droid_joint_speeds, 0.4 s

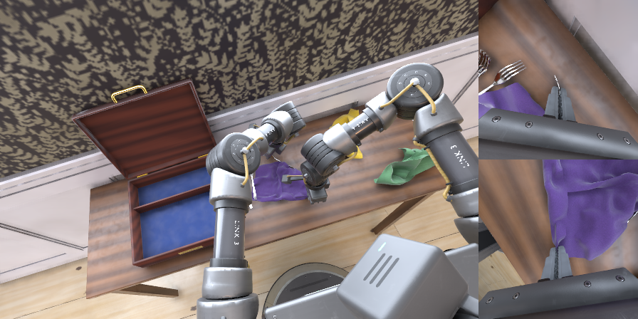R joints 103 6 -115 115 -64 2 114, 417 -59 16, 0 0 -100, 99 -11 0, 4. L joints 99 -12 -125 60 -66 12 19, 631 22 16, 21 14 -97, 57 -83 1, 3. Torso joints 608. Base. Camera 128 145 883, 51 -1 -86, -26 -95 -15

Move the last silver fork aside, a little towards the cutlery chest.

[0.04, 0.04, 0.02, 0.08, -0.02, 0.01, 0.04, 0.95, 0.00, 0.00, 0.00, 0.00, 0.00, 0.00, 0.00, 1.00, 0.000, 0.000, 0.000, 0.000]
